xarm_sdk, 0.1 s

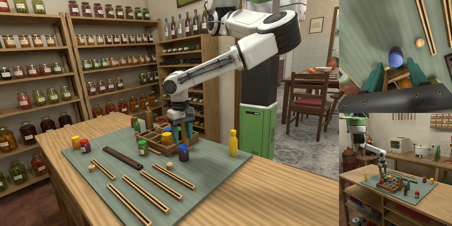R 650 15 109, 0 0 -100, 96 -26 0, 53. Base. Camera 1138 503 430, -63 -72 -29, -73 68 -9
arm.set_servo_cartesian([649.5, 15.3, 109.1, 179.9, 0.3, 74.7])
arm.set_gripper_position(477)
base.move(0.0, 0.0, 0.0)

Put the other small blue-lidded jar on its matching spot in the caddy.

arm.set_servo_cartesian([650.2, 14.6, 100.8, 179.8, 0.2, 74.7])
base.move(0.1, 0.0, 0.0)
